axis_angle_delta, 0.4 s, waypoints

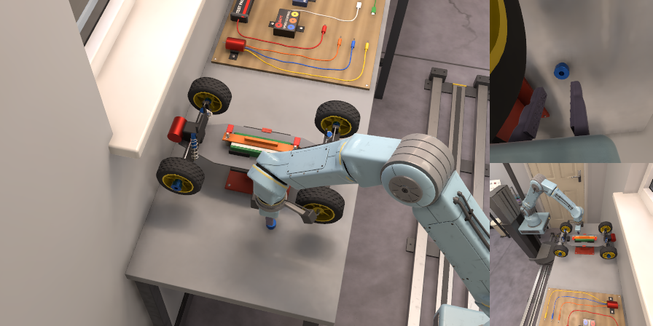R 590 -198 68, 0 0 -100, 2 100 0, 35. Base. Camera 473 459 1301, 14 -54 -83, -97 -23 -2

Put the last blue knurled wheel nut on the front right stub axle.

position: 0.2 0.0 -4.0; rotation: -0.52 -0.17 0.84 0.2
base: 0.0 0.0 0.0
